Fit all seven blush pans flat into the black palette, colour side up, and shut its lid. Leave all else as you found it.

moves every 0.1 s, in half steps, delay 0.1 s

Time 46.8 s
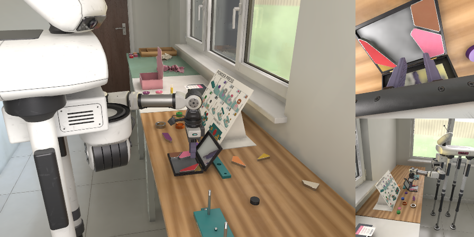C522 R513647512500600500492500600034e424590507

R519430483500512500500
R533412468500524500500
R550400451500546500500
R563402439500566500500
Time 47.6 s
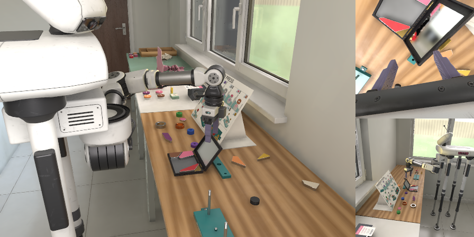C522 R533619495500600501548500588073e446572509

R633500457499582499500
R636502460499580499500
R637504462500580497500
R635508463500580497500
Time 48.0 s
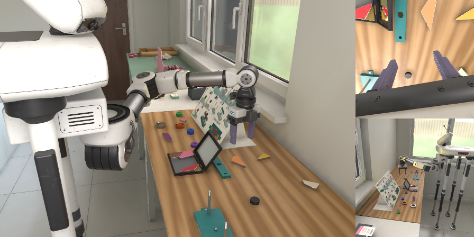C522 R560618486500600500588500548073e474573507

R634522464500582497500
R631540467501580499500
R622564469501578499500
R612578473500572497500
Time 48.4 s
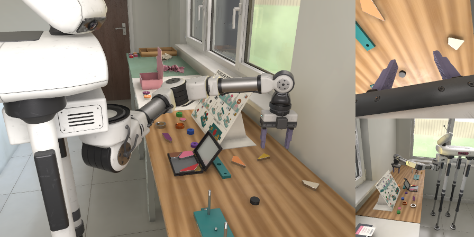C522 R587622479500600500600500493073e500576497

R595580478500556497500
R578572482500534497500
R556554488500516497500
R536538495
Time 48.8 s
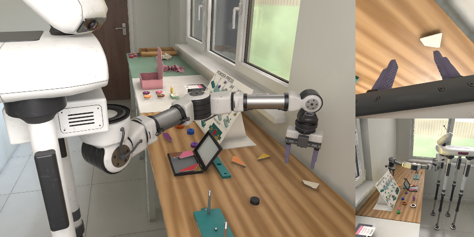C522 R605635474500600500590500456073e518584484

R517518501501500499500
R504508502
hold
hold
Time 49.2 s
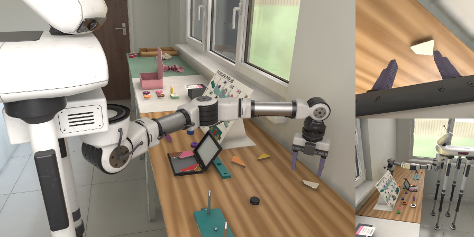C522 R612641472500600500588500452073e522586480

hold
hold
R510496494500498500500
R519492488500490500500
R521492487500464500500
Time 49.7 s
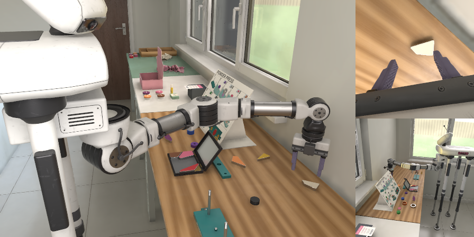C522 R612641473500600500588500452073e522586480

R515498492500440500483
R510502496500426500500
R509502495499422501500
R510502494499422501500
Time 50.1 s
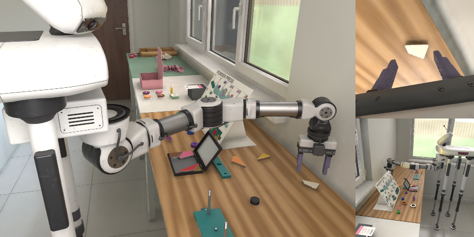C522 R615640471500600500598500479073e525586476

R510502494500422500500
R510502494501424501500
R510502494501426501500
R512502492500440500500
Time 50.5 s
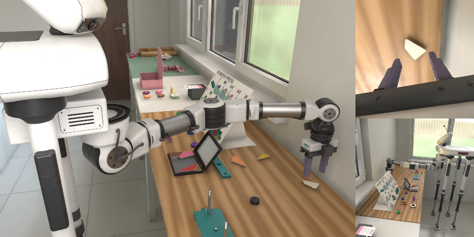C522 R618641469500600501592500539056e527586473

R515504492500458500500
R510502494500478500500
hold
hold
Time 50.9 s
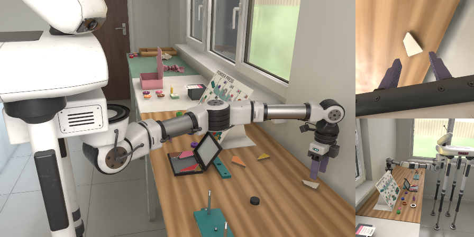C522 R620641468500600501575500567056e530586469

hold
hold
R500516500
R500532500
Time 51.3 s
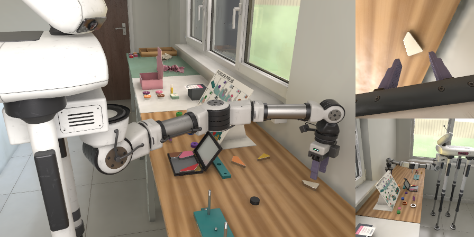C522 R620641468500600501574500567056e530586469

R501546501
R501546501500498500500
R500538500
R500526500
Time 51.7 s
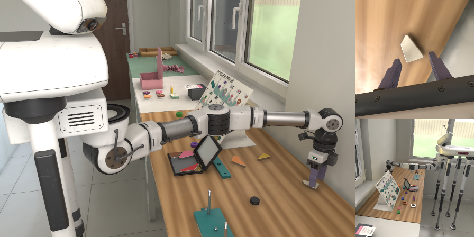C522 R620650468500600501574500567056e530590469

R500512500
hold
R500500500
hold
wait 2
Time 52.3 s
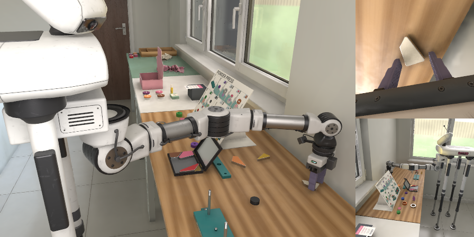C522 R620653468500600501574500567056e530591470

R500500500500500500478
hold
hold
hold
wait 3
